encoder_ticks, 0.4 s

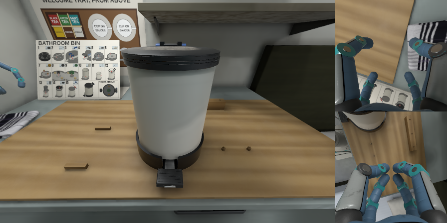R joints 73 64 -33 107 100 -101 118, 445 -232 362, 19 29 -94, 57 -81 -13, 13, tips 0 -13 123, 13 0 123, 0 13 123, -13 0 123. L joints 79 76 -96 65 -54 74 141, 497 493 142, -3 -27 -96, -82 56 -13, 76, tips 0 45 123, 45 0 123, 0 -44 123, -44 0 123. Torso joints 516. Base. Head 0 32. Camera 166 0 273, 85 0 -52, 0 -100 0
2882,2773,1675,3270,3186,900,3388,13,0,-13,123,13,0,123,0,13,123,-13,0,123,2951,2911,954,2786,1432,2895,3651,76,0,45,123,45,0,123,0,-44,123,-44,0,123,516,0,0,2048,2048,2407

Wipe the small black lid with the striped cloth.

3029,2836,1529,3290,3211,840,3337,13,0,-14,122,13,0,123,0,13,123,-13,0,123,2952,2925,884,2745,1329,2833,3579,76,0,45,123,45,0,123,0,-45,123,-44,0,123,516,0,0,2048,2048,2407
